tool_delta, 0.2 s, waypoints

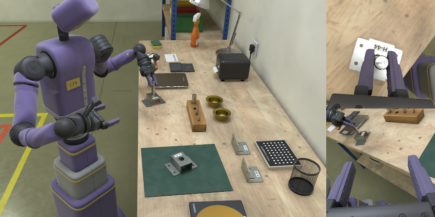R -179 591 932, 63 18 76, 69 31 -65, 68. L -38 697 1377, 39 74 -54, -81 0 -59, 15. Camera 1699, 1 52 85, 100 -1 0

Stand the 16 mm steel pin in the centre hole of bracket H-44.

R500500500500500500500 L495500506500499500493
